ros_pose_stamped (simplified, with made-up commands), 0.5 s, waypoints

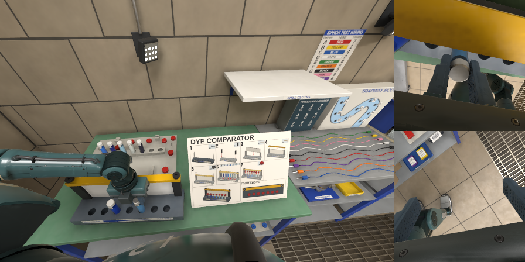R 201 -368 864, 33 1 -94, -2 -100 -1, 110. L 280 289 912, -1 0 -100, 30 -95 0, 24. Base. Head 15 40. Camera 111 22 1438, 74 20 -64, 26 -97 0
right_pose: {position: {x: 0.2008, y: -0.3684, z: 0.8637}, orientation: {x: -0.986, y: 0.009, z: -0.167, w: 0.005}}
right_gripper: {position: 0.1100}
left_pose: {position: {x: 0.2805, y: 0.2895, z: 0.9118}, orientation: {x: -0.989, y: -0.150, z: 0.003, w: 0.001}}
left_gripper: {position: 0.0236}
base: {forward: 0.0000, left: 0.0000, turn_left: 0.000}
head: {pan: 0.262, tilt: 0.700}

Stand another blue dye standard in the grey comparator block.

right_pose: {position: {x: 0.2008, y: -0.3685, z: 0.8636}, orientation: {x: -0.986, y: 0.009, z: -0.167, w: 0.005}}
left_pose: {position: {x: 0.2803, y: 0.2895, z: 0.9007}, orientation: {x: -0.989, y: -0.150, z: 0.002, w: 0.001}}
left_gripper: {position: 0.0000}
base: {forward: 0.0000, left: 0.0002, turn_left: 0.000}
